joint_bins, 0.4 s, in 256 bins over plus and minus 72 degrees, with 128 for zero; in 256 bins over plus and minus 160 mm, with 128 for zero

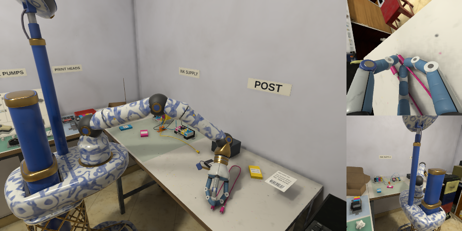R joints 43 64 -3 60 -42 74 -56, 343 -514 14, -60 -36 -71, 61 36 -71, 10, tips 0 -21 146, 8 3 144, -9 3 144. Torso joints 522. Base. Camera -145 -893 602, 57 74 -36, 79 -61 0

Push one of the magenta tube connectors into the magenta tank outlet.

136 120 132 121 143 141 128 0 128 128 128 128 128 128 128 128 128 128 128 128 128
